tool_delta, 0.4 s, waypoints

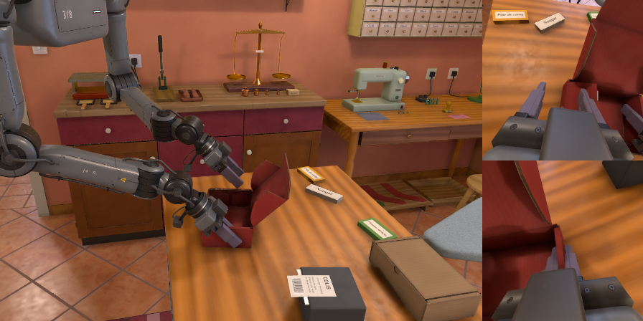R -1 597 810, 69 73 -1, -3 1 -100, 13. L 4 526 1026, 70 71 -4, -1 -5 -100, 65. Base. Camera 624, 1 42 91, 100 -2 0

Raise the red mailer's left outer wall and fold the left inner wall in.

R496499502500500499491 L472508529501500501477 B500500500
